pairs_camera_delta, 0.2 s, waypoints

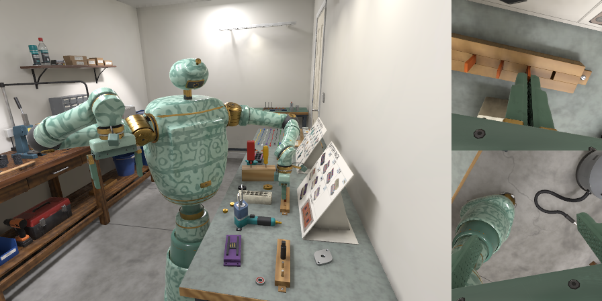R -307 79 765, 4 95 30, -78 22 -59, 110. L 266 209 1211, 4 96 28, -22 28 -93, 2. Base. Camera 613, -4 -95 -29

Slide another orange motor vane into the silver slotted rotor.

L: position x=-1 y=-14 z=-4 grip=-2 | base forward=+0 left=+0 turn_left=+0.0
